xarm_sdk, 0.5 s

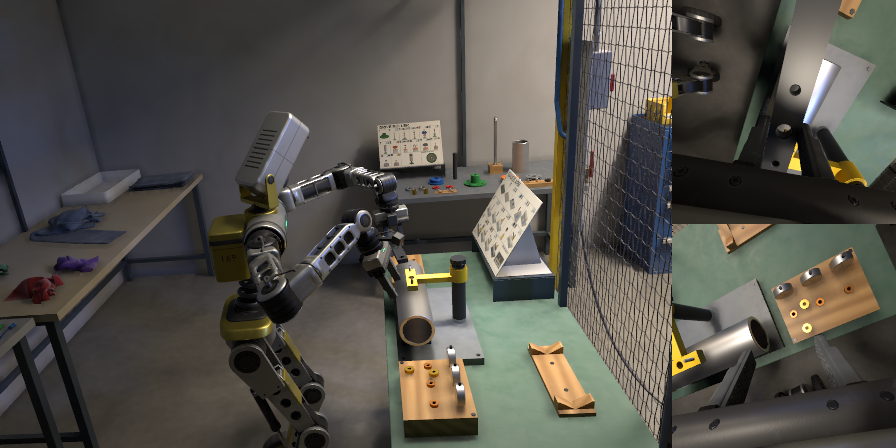R 392 -341 1098, 40 0 -91, -31 -94 -14, 68. L 461 53 1048, 8 -4 -100, 100 0 8, 32. Base. Camera 202 -1639 1775, 4 94 -35, 99 -8 -10
right.set_servo_cartesian([392.4, -340.5, 1098.0, -171.5, -22.4, -21.6])
right.set_gripper_position(528)
left.set_servo_cartesian([460.7, 52.6, 1047.9, 175.4, 2.4, 89.9])
left.set_gripper_position(246)
base.move(0.0, 0.0, 0.0)

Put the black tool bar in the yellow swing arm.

right.set_servo_cartesian([392.3, -340.6, 1098.4, -171.4, -22.4, -21.6])
left.set_servo_cartesian([485.7, -52.4, 1030.8, 179.2, 0.2, 82.6])
left.set_gripper_position(143)
base.move(0.1, 0.0, 0.0)
